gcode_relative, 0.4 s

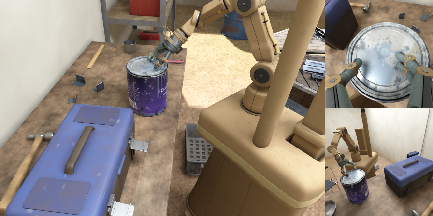R 409 216 215, 24 73 -65, 93 -36 -6, 57, tips 0 -36 122, 10 34 123, -10 37 123. Camera -313 736 690, 62 -48 -62, -61 -79 1

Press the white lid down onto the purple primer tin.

G91 G1 X-0.2 Y0.2 Z17.6 A0.0 B0.0 C0.0 S55.6
M100 (middle) 0.0 -0.1 -0.6
